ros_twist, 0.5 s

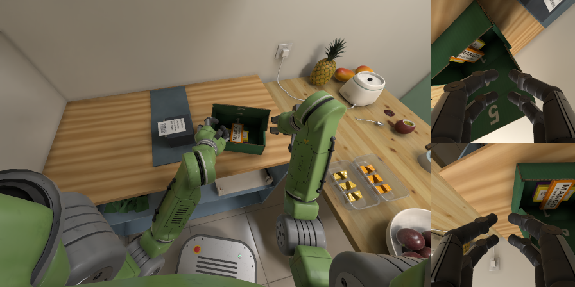R 534 -174 173, 53 2 -85, -1 100 2, 14, tips 18 -15 147, 18 15 147, -18 15 147, -18 -15 147. L 488 64 186, 87 -4 -49, 33 78 53, 14, tips 19 15 147, 18 -15 146, -18 -15 146, -18 15 147. Base. Head 8 56. Camera 102 10 665, 56 8 -83, 14 -99 0

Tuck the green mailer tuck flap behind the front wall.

right_twist: {linear: {x: 0.090, y: -0.046, z: -0.008}, angular: {x: 0.21, y: 0.44, z: 0.36}}
right_gripper: {position: 0.013}
right_thumb: {thumb_x: 0.000, thumb_y: 0.000, thumb_z: 0.000}
right_index: {index_x: 0.000, index_y: 0.000, index_z: 0.000}
right_middle: {middle_x: 0.000, middle_y: 0.000, middle_z: 0.000}
right_ring: {ring_x: 0.000, ring_y: 0.000, ring_z: 0.000}
left_twist: {linear: {x: -0.020, y: -0.029, z: 0.049}, angular: {x: 0.62, y: 0.07, z: -0.36}}
left_gripper: {position: 0.014}
left_thumb: {thumb_x: 0.000, thumb_y: 0.000, thumb_z: 0.000}
left_index: {index_x: 0.000, index_y: 0.000, index_z: 0.000}
left_middle: {middle_x: 0.000, middle_y: 0.000, middle_z: 0.000}
left_ring: {ring_x: 0.000, ring_y: 0.000, ring_z: 0.000}
cmd_vel: {linear: {x: 0.000, y: 0.000}, angular: {z: 0.000}}
head: {pan: 0.00, tilt: 0.00}
